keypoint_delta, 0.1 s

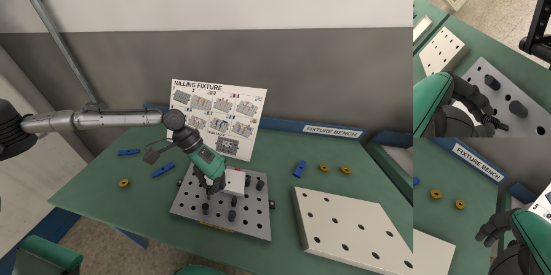R 494 301 131, 0 100 0, 42 0 91, 48, tips 15 15 124, 24 78 126, 6 78 125, -10 40 66, -21 39 60. L -3 377 214, -2 100 -1, -86 -1 50, 7, tips 15 -35 125, 24 -57 125, 6 -57 125, -10 -42 56, -22 -42 51. Base. Head 15 35. Camera 475, -2 65 76, 100 2 0

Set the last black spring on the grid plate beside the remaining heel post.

R500500500501499504497499496t500500500i500501499m500500500r500500500l500500500 L499522500506501497494500504t502486496i498508497m500507497r500500500l501501501 B500500500
